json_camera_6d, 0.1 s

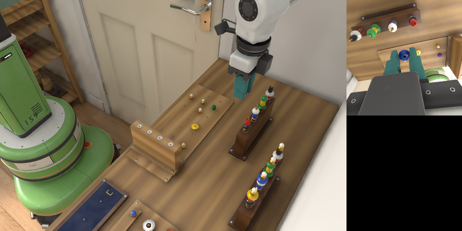R 169 -62 720, 2 66 75, -62 59 -51, 20. Base. Camera 688, -3 -67 -75
{"arm": {"position": [0.169, -0.062, 0.720], "rotation": [0.781, 0.454, -0.429, -0.624, 0.594, -0.508], "gripper": 0.020}, "base": [0.000, 0.000, 0.000]}

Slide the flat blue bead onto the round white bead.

{"arm": {"position": [0.203, -0.054, 0.716], "rotation": [0.798, 0.432, -0.421, -0.602, 0.610, -0.515], "gripper": 0.000}, "base": [0.000, 0.000, 0.000]}
